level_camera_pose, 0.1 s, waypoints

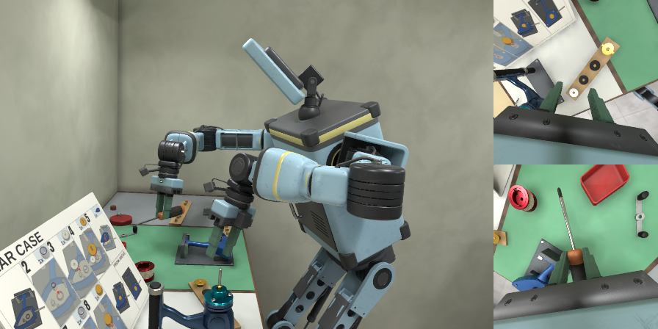R -246 421 1186, -6 97 -22, -75 10 65, 26. L -37 384 850, -27 96 -11, 62 26 74, 49. Base. Camera 540, 1 19 98, 100 -7 0
R438605546494597478425510565026 L491596462473596489562526574049 B500500500

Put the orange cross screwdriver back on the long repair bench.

R433627551495598478402500522000 B501500500
